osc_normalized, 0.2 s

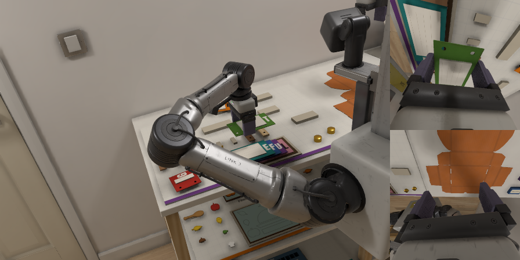R 402 -372 272, 0 0 -100, 0 -100 0, 94. L 403 182 95, 1 0 -100, 98 -20 1, 79. Base. Camera -381 684 684, 78 -33 -53, -48 -86 -16

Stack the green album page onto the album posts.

[0.000, 0.000, 0.000, 0.000, 0.000, 0.000, -1.00, -0.176, 0.229, -0.002, 0.000, 0.000, 0.000, -0.52, 0.000, 0.000, 0.000]
